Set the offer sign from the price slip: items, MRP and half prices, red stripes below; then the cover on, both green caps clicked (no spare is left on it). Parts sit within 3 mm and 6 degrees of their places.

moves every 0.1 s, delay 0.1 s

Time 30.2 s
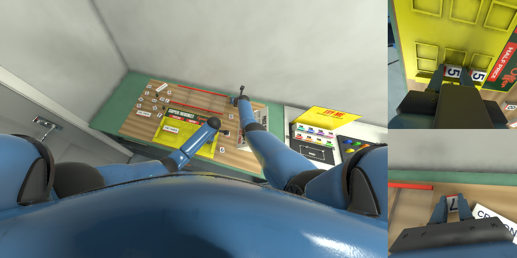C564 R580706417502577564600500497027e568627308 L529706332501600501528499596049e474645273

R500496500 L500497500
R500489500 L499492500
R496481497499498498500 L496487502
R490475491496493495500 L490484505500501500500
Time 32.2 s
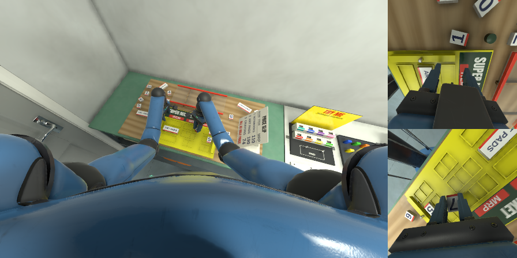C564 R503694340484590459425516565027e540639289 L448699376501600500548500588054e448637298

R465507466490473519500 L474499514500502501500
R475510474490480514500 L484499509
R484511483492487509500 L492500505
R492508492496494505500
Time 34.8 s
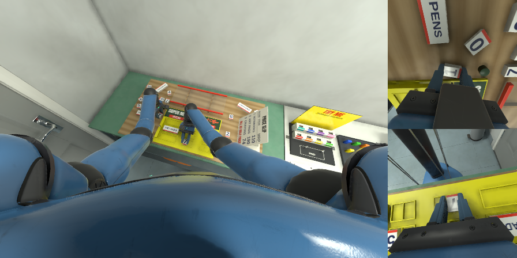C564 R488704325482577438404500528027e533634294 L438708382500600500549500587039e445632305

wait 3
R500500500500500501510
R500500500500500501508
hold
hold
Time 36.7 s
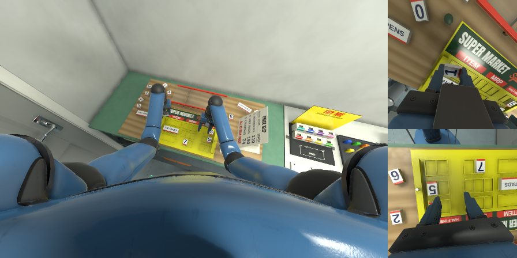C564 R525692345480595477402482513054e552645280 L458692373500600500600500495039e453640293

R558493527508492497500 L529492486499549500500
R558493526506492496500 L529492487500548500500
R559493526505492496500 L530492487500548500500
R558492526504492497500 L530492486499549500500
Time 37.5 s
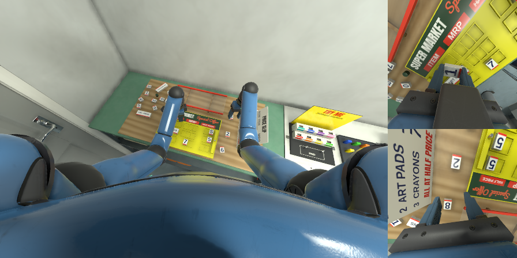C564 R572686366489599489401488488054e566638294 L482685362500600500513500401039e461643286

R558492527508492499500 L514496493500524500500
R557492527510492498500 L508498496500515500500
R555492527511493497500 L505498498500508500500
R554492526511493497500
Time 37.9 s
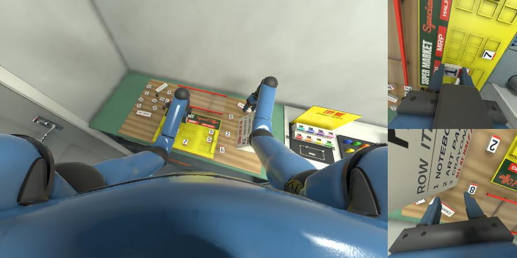C564 R600682379491600502404492474054e580627304 L489683359500600500473500404039e463643285

R548493523509494498500
R539494519508495498500
R528495514506497498500
R517497508504498498500
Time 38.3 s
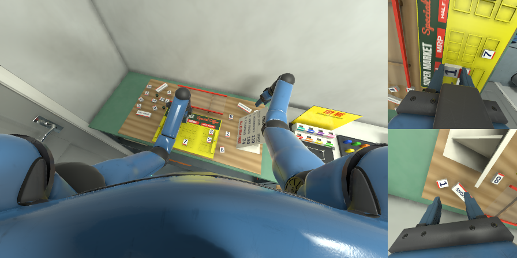C564 R619680389493599514406498465054e589618309 L489683359500600500472500404039e463643285

R509498504
R503499502
hold
hold
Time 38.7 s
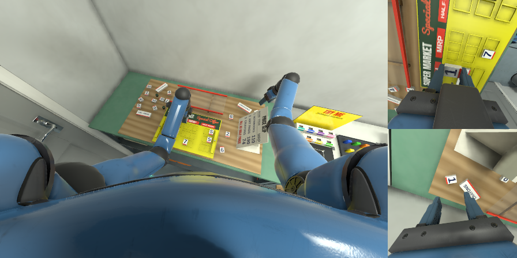C564 R623679391494599516407500464054e590617310 L489683359500600500473500404039e463643285

R500500500
R500504500e500505499 L500504500e500505500
R500512500e500513499 L500512499e500513500
R500520500e500520500 L500520499e500519500
R500525500e500521500 L500525500e500521500
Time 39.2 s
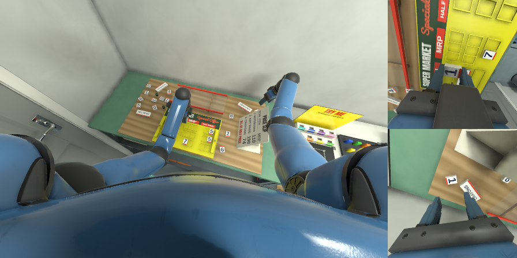C564 R623679391494599516407500464054e590618310 L489683359500600500473500404039e463644285

R500525500e500520500 L500526501e499521500
R500522500e500520500 L500522500e500520500
R500519500e500521500 L500519499e500520500
R500517499e500521499 L500517499e500520501
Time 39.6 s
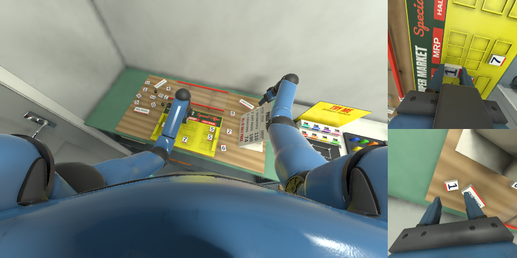C564 R623681391494599516407500464054e590618310 L489685359500600500473500404039e463644285

R500513499e500521499 L500513500e500519502
Re500512499 L500506500
hold
hold
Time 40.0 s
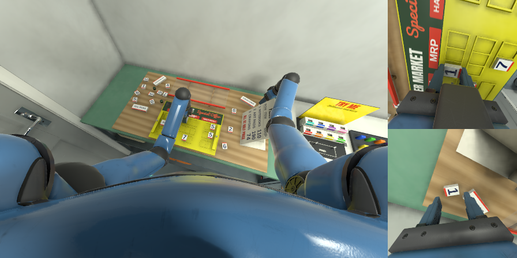C564 R623679391494599516407500464054e590617310 L489683359500600500473500404039e463643285

L499500499
hold
R500502500
R500511501 L500504500499501499500
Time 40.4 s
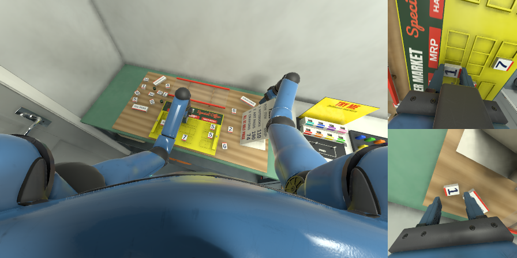C564 R623679391494599516407500464054e590617310 L489683359500600500473500404039e463643285

R500520501500501500500 L500507499
R499522500 L500507500
R499518500501501500500 L500507500
R500510500 L500506499
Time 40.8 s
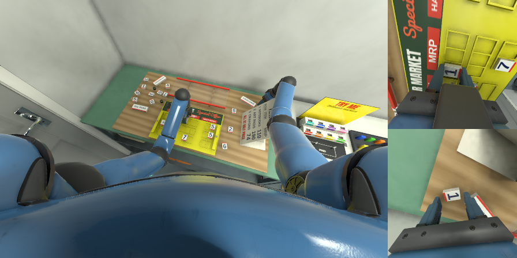C564 R623687391494599516406500465054e591615311 L489686359501600500472500404039e463643285

L500504499
R500499500500500500500
hold
L499500499
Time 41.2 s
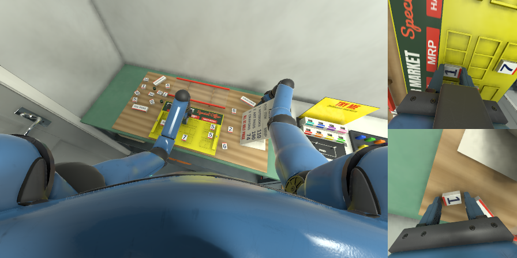C564 R623689391494598516406500466054e591615311 L489687359501600500472500404039e463644284

R500500499500500500476 L499500499500500500500
hold
hold
R500499500
hold
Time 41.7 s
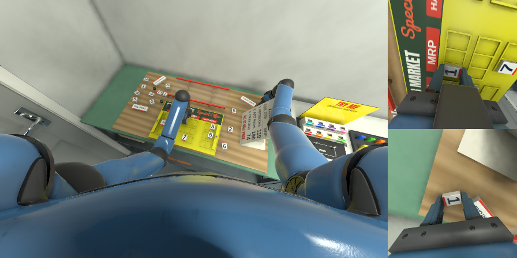C564 R623689391494598516406500466039e591615311 L489687359501600500472500404039e463644284

hold
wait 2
L499500499500500500510
L499500499500500500508
hold
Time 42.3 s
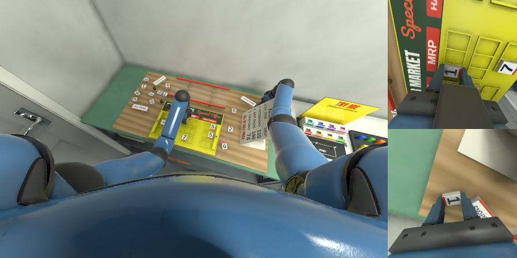C564 R623689391494598516406500466039e591615311 L489687359501600500472501404041e462644284

hold
R500493500 L500497500
R500481500 L501492500
R500468499 L497487502500499500500
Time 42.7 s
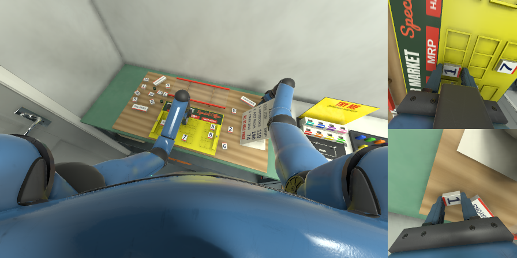C564 R623685391494598517406500466039e591616310 L489686358501600500472500404047e463644284

R499456499 L491483505500497500500
R499455499 L481485512500494500507
R500465500 L468491520500490500500
R496479500499502500500 L459497527499487500500
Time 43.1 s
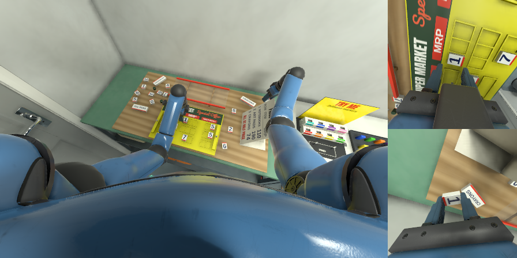C564 R623668391494598517406500466039e590617310 L480680364501600500481500402047e460642289

R489491498499505501500 L454499531500485501500
R477498494498511501500 L451500532500484501500
R463500490497518501500 L451500531500484500500
R451500486497524501500 L451499531501485500500
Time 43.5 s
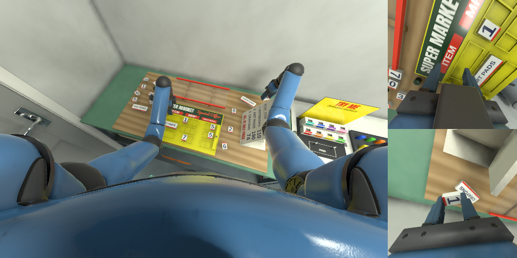C564 R613665388496599515402499483039e584623307 L459680377501600499505499400054e453636299

R444499485496527501500 L451499531501485501500
R442499484496529501500 L452499531500484501500
R442500485497529501500 L455499530500485500500
R442501485497529501500 L460499527501487500500
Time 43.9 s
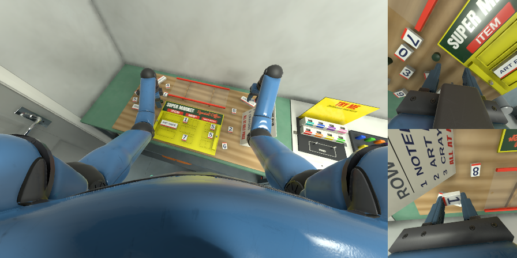C564 R588665381501599511403498525039e571632301 L438680391501600499528499404054e445626312

R442501485498530501500 L468499521501489501500
R441500485501530501500 L477499515501492501500
R442499485503529501500 L485499510501496501500
R442499485505529501500 L493499505501498500500
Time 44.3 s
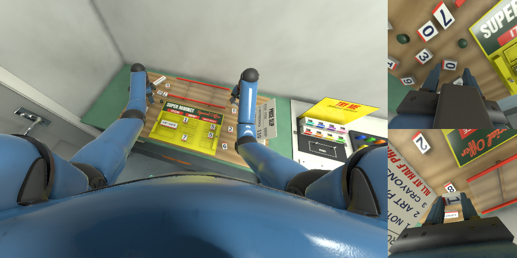C564 R562665374505599511424497565039e559638294 L427680398500600500540500408054e439617319

R442500486505529502500 L498499502
R441500486505529504500
R441499486505529505500
R441499486504529506500
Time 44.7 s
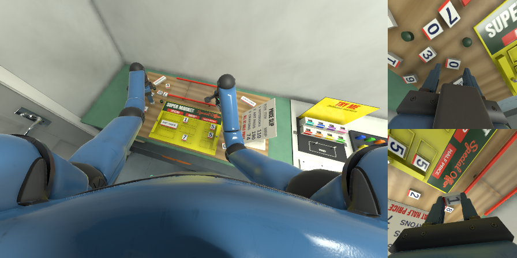C564 R536665368507598516460488591039e548641288 L426680399500600500540500408054e439616320

R441498486504529507500
R443498485503528507500
R445499486501527506500
R452504487498524505500
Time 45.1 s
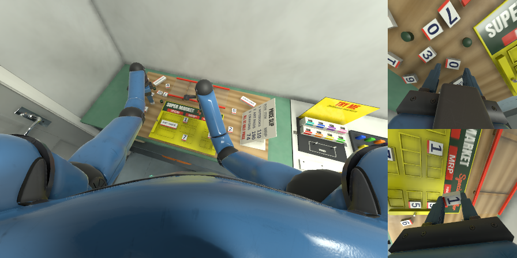C564 R514664362506598518498482598039e541641286 L427680399500600500540500408054e439616320

R461513489495520502500
R473524491493514499500
R483533493493509497500
R492534495492506495500
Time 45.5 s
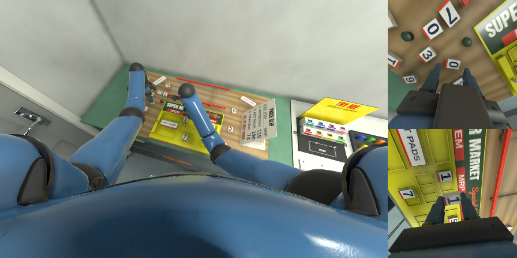C564 R498674357510599507525491596039e532638288 L427680399500600500540500408054e439616320

R499528497490503494500
R502518498491501495500
R501507499
hold
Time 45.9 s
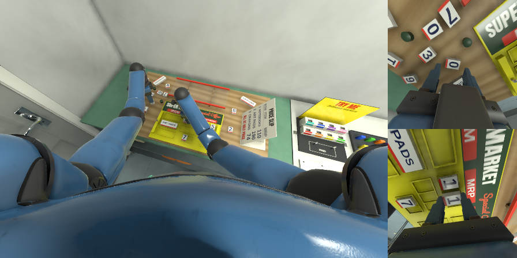C564 R498683356517598495528500596039e530635291 L427680399500600500540500408054e439616319

L500499499
hold
R500502499 L500505499
R500505499 L500516500500499500500
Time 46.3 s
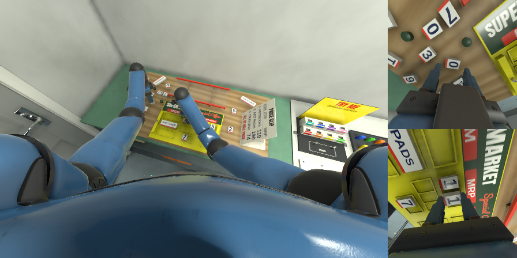C564 R497683356517598496528500596039e530635292 L426681399500600500540500408054e439617320

R500507500 L500521500
R500507500 L500519500
R500506500 L500513500
R500505500 L500506500
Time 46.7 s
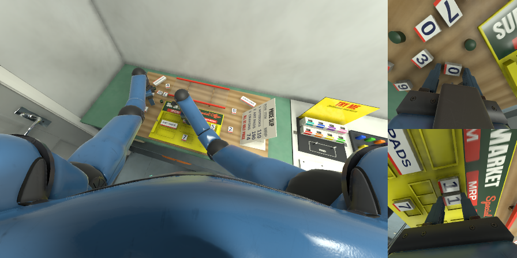C564 R498686356517598495528500596039e530635291 L427689398500600500541500409054e439615321

R500503500
hold
hold
L500500500500500500476
hold
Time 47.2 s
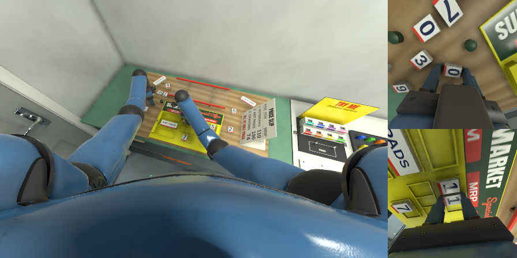C564 R498687356517598495528500596039e530635291 L426689399500600500541500409054e439614321

hold
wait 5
R500500500500500500510
R500500500500500500508
hold
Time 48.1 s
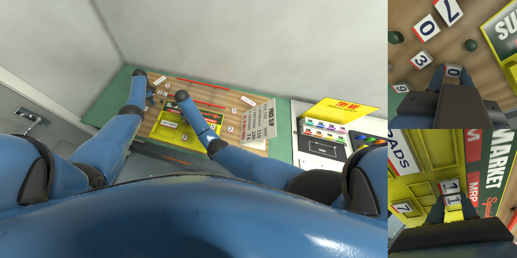C564 R498687356517598495528500596039e530635291 L426689399500600500541500409039e439614321

hold
hold
hold
R500497499 L500495499
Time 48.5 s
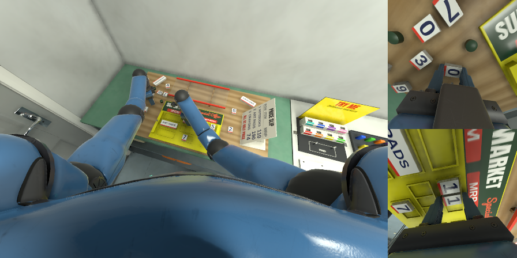C564 R498687356517598495528500596047e530635291 L426689399500600500541500409039e439614321

R500492499 L500489499
R504487501500500501500 L504482497500497500500
R511483505501501501500 L511476494500491500500
R524485510502503503507 L523479487499480500500
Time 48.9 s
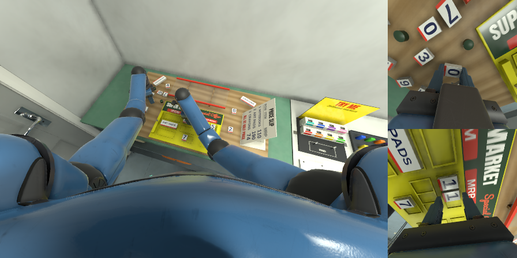C564 R500682357516599496529499596047e531635291 L429682397500600501547501412039e440619318

R539490516503504505500 L537487479499467500500
R550496521504505506500 L548494473499458500500
R555499523505506506500 L553498469499454500500
R557500523505507506500 L555500468499452500500
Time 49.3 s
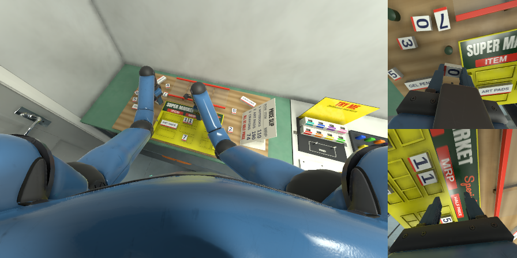C564 R520679366507600501536497593054e541638292 L447678387500600501588501452039e449630307

R557500524505507507500 L555501468500451500500
R555499524505506507500 L553501468500452499500
R554499523505506507500 L552501469499452499500
R554498523504506507500 L553500470499453499500
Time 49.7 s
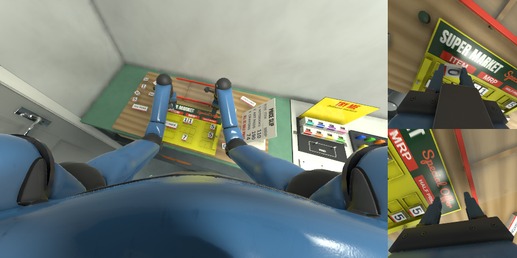C564 R544679377496600508546495589054e554638294 L471678373500600501597500524039e458638296

R554498523504506506500 L552500470500454499500
R554499523504506507500 L551501470500454500500
R556499524504507507500 L548502472499457500500
R558498525504507507500 L543503475500462499500
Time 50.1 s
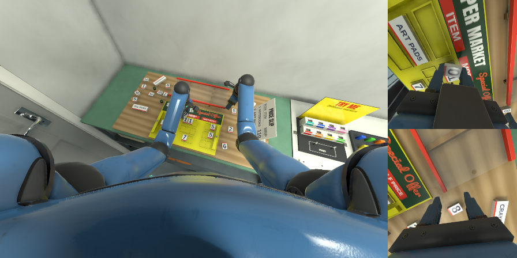C564 R569679388486598514555496584054e566633301 L493679361499600500560500580039e466641289

R557498524504506508500 L533506481500470499500
R554499523504506508500 L523510486500478499500
R545499519503505506500 L514510492500487499500
R535499515502504504500 L506507496500494500500
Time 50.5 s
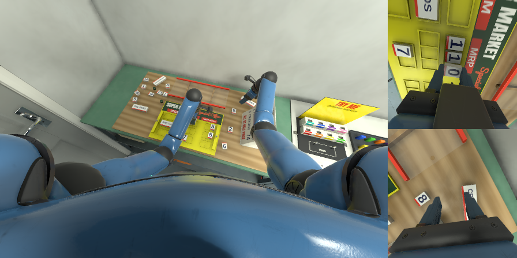C564 R592679397476595520562499578054e580622310 L504682354500600500529500596039e469642285

R523499510501503503500 L501503499
R514499506501502502500 L500501500
R506499503
hold
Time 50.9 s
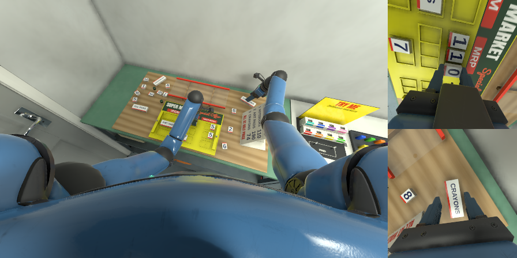C564 R599679401474594522564500576054e585615314 L505683354500600500528500596039e469642285

hold
hold
R500510500 L500503500
R500520500 L501507500
R500521500 L500508500
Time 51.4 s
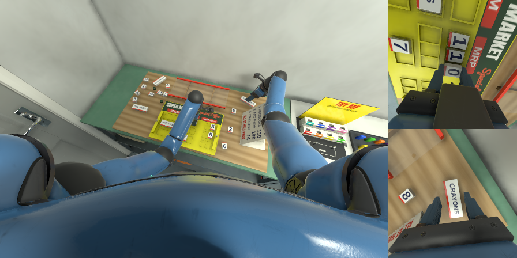C564 R599682401474594522564500576054e586614315 L505684354500600500528500596039e469642285

R500517500 L500507500
R500510500 L500506500
R500503500 L500504500
hold
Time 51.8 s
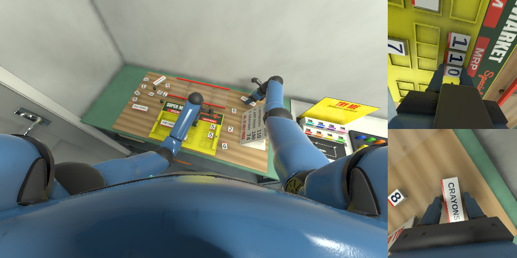C564 R599688401474594522564500577054e586611316 L505687354500600500528500596039e469643284

hold
R500500500500500500476
hold
hold
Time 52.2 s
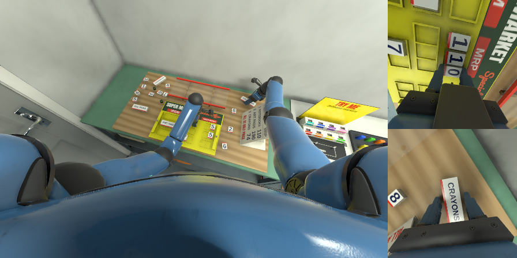C564 R599688401474594522564500577054e586611317 L505687354500600500528500596039e469643284

hold
L500500499
hold
hold
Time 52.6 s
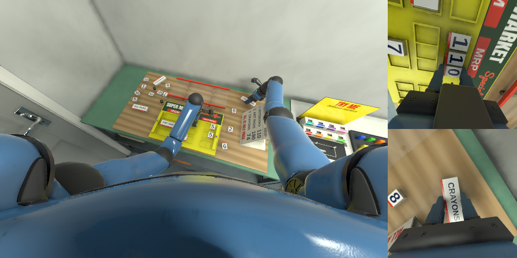C564 R599688401474594522564500577039e586611317 L505688354500600500528500596039e469643284

hold
L500500500500500500510
L500500500500500500508
hold
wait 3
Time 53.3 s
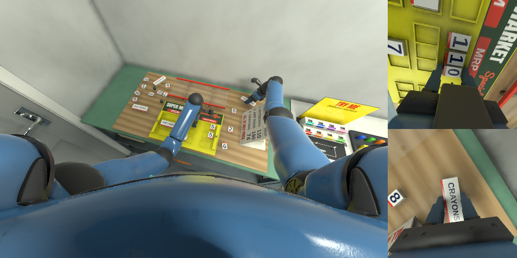C564 R599688401474594522564500577039e586611317 L505688354500600500528500596047e469643284

R500495500 L500497500
R500489500 L500491500
R496482497500499500500 L496486501500499499500
R490476493500497500500 L489483503500497499500
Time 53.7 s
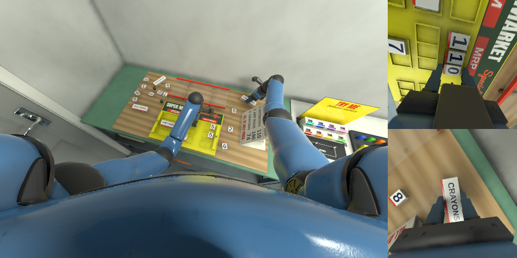C564 R599684401474594522564500577039e585614314 L504684354500600500527499596047e468642284

R478478486500494499500 L477485507500493499507
R463486478499491498500 L463490511501489499500
R452493472499488498500 L451496515501486499500
R446497469499486499500 L445498517502483499500
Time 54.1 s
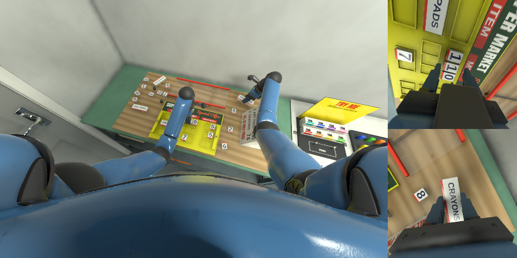C564 R585677392474595519554498584039e576628305 L489680359502600502512498599054e463643286

R443499467498485499500 L443499518502482498500
R443500466498485499500 L443499518501483498500
R444500466499485499500 L444499518501483498500
R444500466499485499500 L444499518502483498500
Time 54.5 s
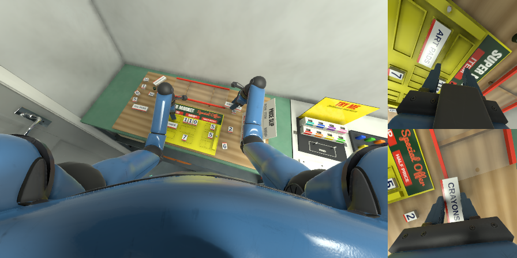C564 R564676379473596512537499593039e568636296 L467679366504600504488496599054e456643287

R443500466499485500500 L443499518502483498500
R443500466499485500500 L442499519501482498500
R444501467498485500500 L443499519501482498500
R444501467498485501500 L444499518501483498500
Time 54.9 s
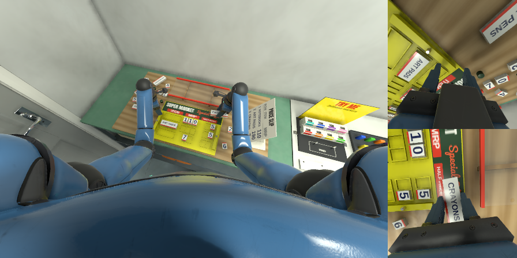C564 R536676362472596504512499599039e556644284 L439679375507599508459496591054e444640294

R443500466499485501500 L444500518501483498500
R444500466499485501500 L443499518501483497500
R444500466499485501500 L444499518501483497500
R443501467499485502500 L447499517501484497500
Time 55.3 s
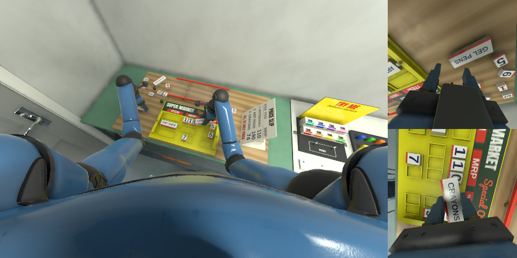C564 R512676347472596497490501599039e549646277 L414679383509599511436498577054e433633302

R443501467499485502500 L454500515501486498500
R444501466499485502500 L462500513501489498500
R445500467500485503500 L473499509500492499500
R448500469500486503500 L483498506500494500500
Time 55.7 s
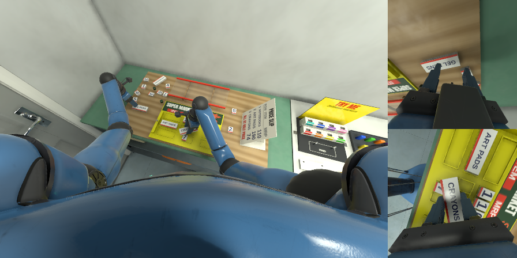C564 R487677333471595489468501595039e542646273 L396679388511599513424500565054e423624308

R454501472499488503500 L492499503
R462501477499490502500 L497500501501499500500
R472500484500493502500
R483500490500496502500
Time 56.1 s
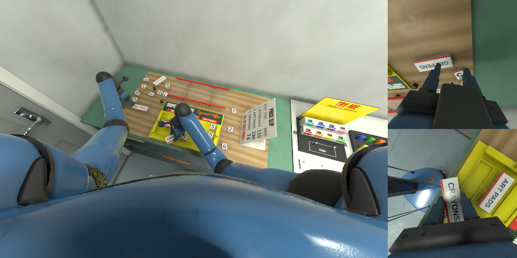C564 R471677322471594485454500589039e536645272 L394679389511598514422500562054e422623309

R491500494500498501500
hold
hold
hold
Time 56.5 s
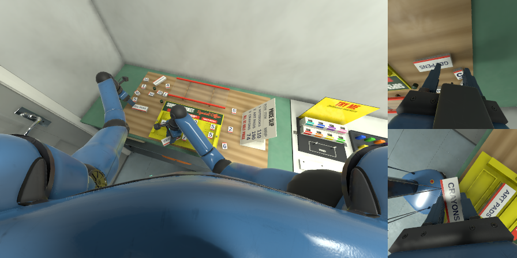C564 R468677321470594484452500588039e535645272 L394679389511598514422500562054e422623309

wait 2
B499503496
B498508489
B497514482
B496520475
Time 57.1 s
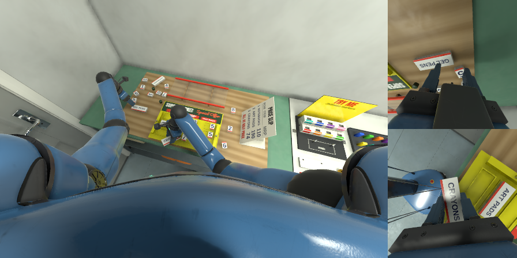C564 R468677321470594484452500588039e535645272 L394679389511598514422500562054e421623309

B495527468
B494532462
B494536457
B493539451
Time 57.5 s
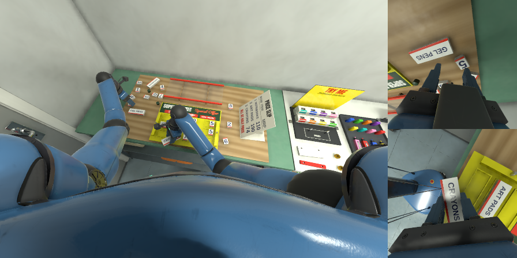C564 R468677321470594484452500588039e536645272 L394679389511598514422500562054e422623309

B493543447
B492546443
B492548440
L499500500 B492550439
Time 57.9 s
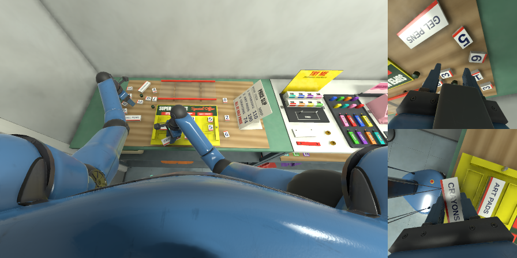C564 R468677321470594484452500588039e537645274 L394679389511598514422500562054e422623307

B492551439
B492550438
B493549439
B493548441
